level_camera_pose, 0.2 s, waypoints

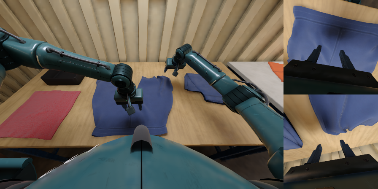R 202 386 574, -3 86 51, -100 -3 -1, 60. L -42 389 261, 9 99 10, -100 9 1, 60. Base. Head 0 48. Camera 1289, 0 74 67, 100 0 0
R551597394497586551400497499060 L490597315509599510400509501060 B500500500 E500500

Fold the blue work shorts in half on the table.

R551598395498586550400502493045 L497600311508599508400507501045
